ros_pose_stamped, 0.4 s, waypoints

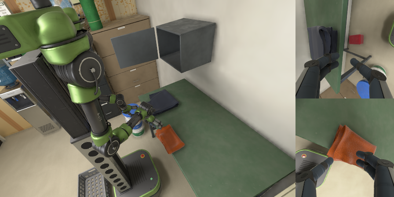R 348 -63 98, 38 -25 -89, 47 -78 42, 55, tips 0 -37 145, 12 36 146, -12 35 146. L 261 206 66, 70 0 -72, -72 0 -70, 27, tips 0 22 146, 12 -21 147, -12 -21 146. Base. Camera 170 -711 935, 18 76 -63, 91 -37 -18
right_pose: {position: {x: 0.3485, y: -0.0626, z: 0.0978}, orientation: {x: 0.931, y: 0.279, z: 0.153, w: 0.180}}
right_gripper: {position: 0.0554}
right_thumb: {thumb_x: 0.0000, thumb_y: -0.0368, thumb_z: 0.1453}
right_index: {index_x: 0.0115, index_y: 0.0359, index_z: 0.1461}
right_middle: {middle_x: -0.0115, middle_y: 0.0355, middle_z: 0.1463}
left_pose: {position: {x: 0.2607, y: 0.2065, z: 0.0661}, orientation: {x: -0.656, y: 0.655, z: -0.266, w: 0.266}}
left_gripper: {position: 0.0265}
left_thumb: {thumb_x: 0.0000, thumb_y: 0.0223, thumb_z: 0.1458}
left_index: {index_x: 0.0115, index_y: -0.0212, index_z: 0.1466}
left_middle: {middle_x: -0.0115, middle_y: -0.0214, middle_z: 0.1463}
base: {forward: 0.0000, left: 0.0000, turn_left: 0.000}

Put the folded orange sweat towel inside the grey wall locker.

right_pose: {position: {x: 0.3233, y: -0.0960, z: 0.0825}, orientation: {x: 0.824, y: 0.456, z: 0.261, w: 0.214}}
right_gripper: {position: 0.0559}
right_thumb: {thumb_x: 0.0000, thumb_y: -0.0371, thumb_z: 0.1453}
right_index: {index_x: 0.0115, index_y: 0.0360, index_z: 0.1461}
right_middle: {middle_x: -0.0115, middle_y: 0.0357, middle_z: 0.1463}
left_pose: {position: {x: 0.2608, y: 0.2065, z: 0.0661}, orientation: {x: -0.656, y: 0.655, z: -0.266, w: 0.266}}
left_gripper: {position: 0.0263}
left_thumb: {thumb_x: 0.0000, thumb_y: 0.0228, thumb_z: 0.1457}
left_index: {index_x: 0.0115, index_y: -0.0213, index_z: 0.1467}
left_middle: {middle_x: -0.0115, middle_y: -0.0212, middle_z: 0.1462}
base: {forward: 0.0000, left: 0.0002, turn_left: 0.000}
